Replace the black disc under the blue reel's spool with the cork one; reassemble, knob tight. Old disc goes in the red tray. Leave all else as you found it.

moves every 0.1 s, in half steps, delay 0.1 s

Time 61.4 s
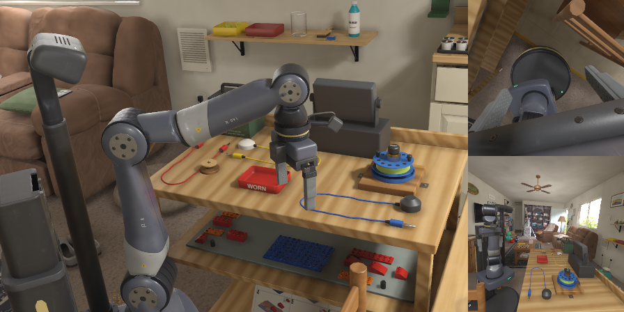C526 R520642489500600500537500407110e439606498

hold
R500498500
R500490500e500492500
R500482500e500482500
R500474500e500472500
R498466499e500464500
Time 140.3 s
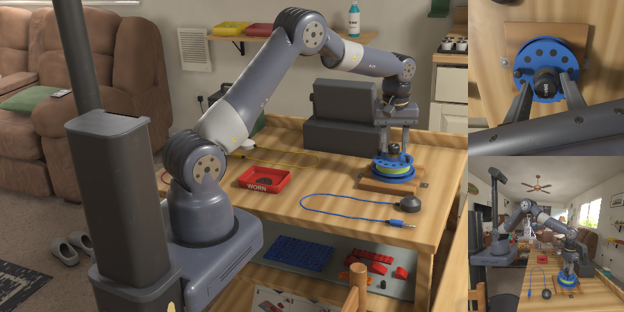C526 R596667584500600500400500507042e530572546

R499500497500388500500
R499498497500388500500
R498498499500388500500
R498498499500390500500
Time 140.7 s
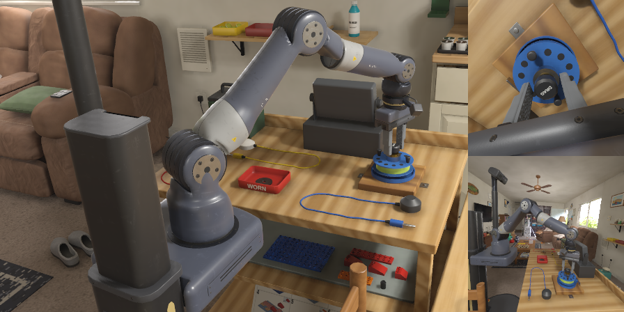C526 R596667584500600500428500430042e530572546

R498500499500388500500
R499498497500386500500
R498498499502388501500
R498498499502390501500
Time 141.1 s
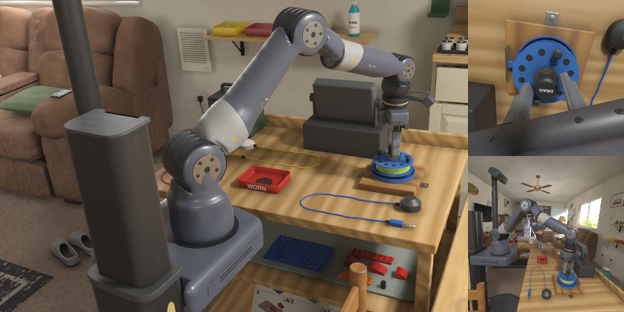C526 R596668584500600500504500400042e530572546

R499500497500390500500
R501498498501386498500
R500498500501388498500
R498498499500388500500
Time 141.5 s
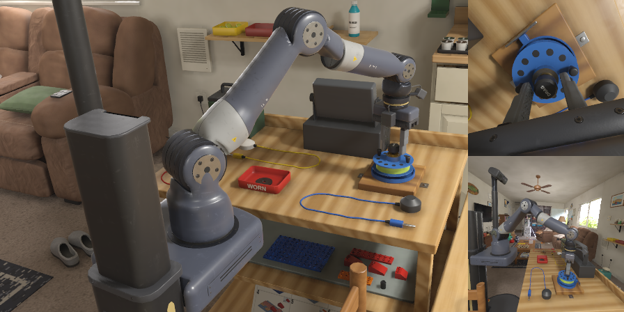C526 R596668584500600500576500435042e530572546

R498498499500388500500
R498498499500388500500
R499498497501388498500
R498498499501388498500
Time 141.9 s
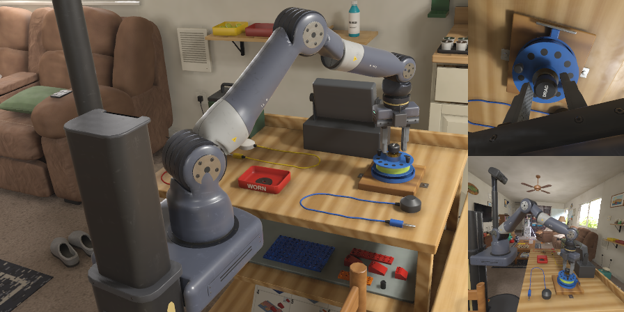C526 R596667584500600500599500513042e530572546

R498498499500388500500
R498500499500390500500
R499500497500390500500
R499498497500388500500
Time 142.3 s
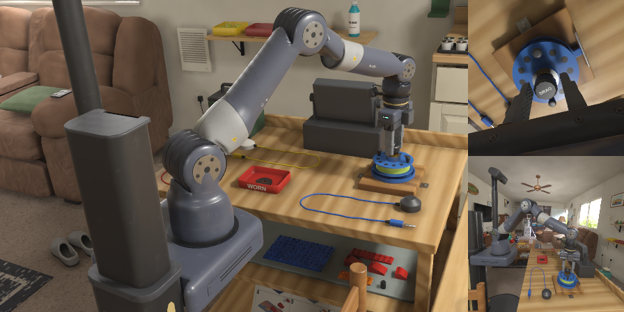C526 R596668584500600500557500582042e530572546

R498498499500388500500
R498498499503394499500
R498498499503434499500
hold
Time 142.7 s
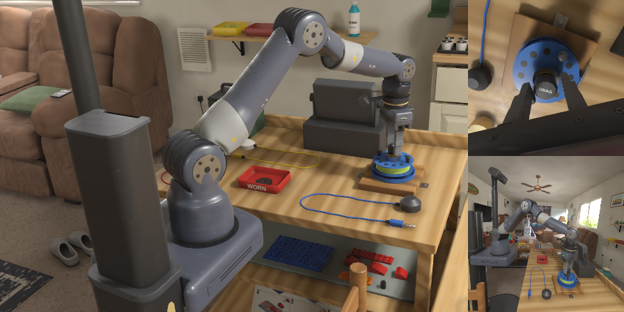C526 R596668584500600500479500598042e530572546

hold
R499498497500500500460
R499498497500500500460
R498498499500500500460
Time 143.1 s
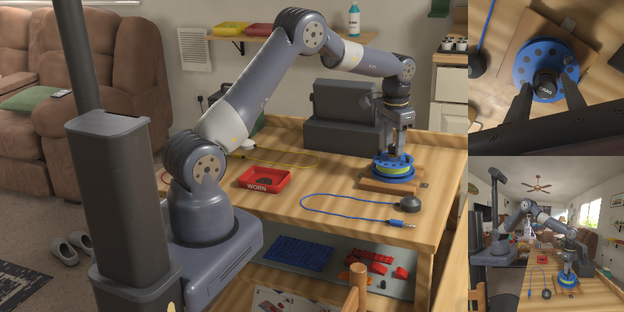C526 R596667584500600500468500595041e530572546

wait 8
R496498498
hold
hold
R496498498500548500500
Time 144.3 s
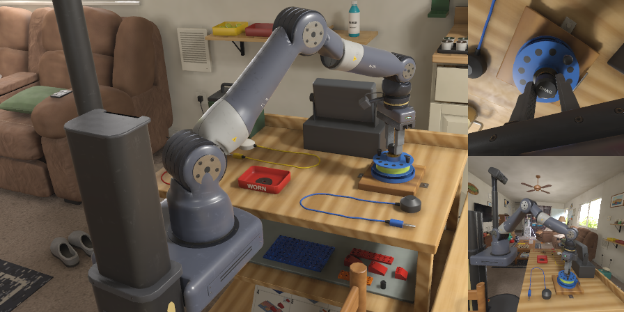C526 R596667584500600500468500595031e530572546

R496498498500594500500
R496498498499612502500
R496498500499612502500
R496498500499612502500
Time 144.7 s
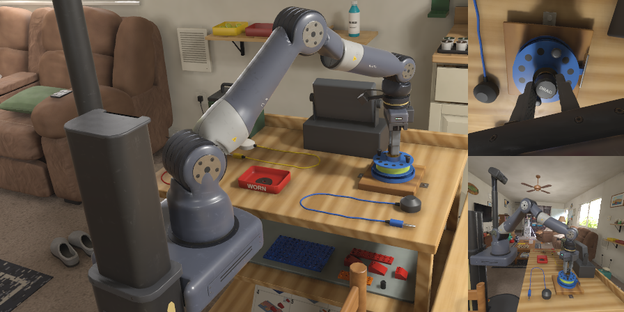C526 R596667584500600500522500598031e530572546

R496498500499612502500
R496498500499612502500
R497498501499612502500
R497498501499612502500
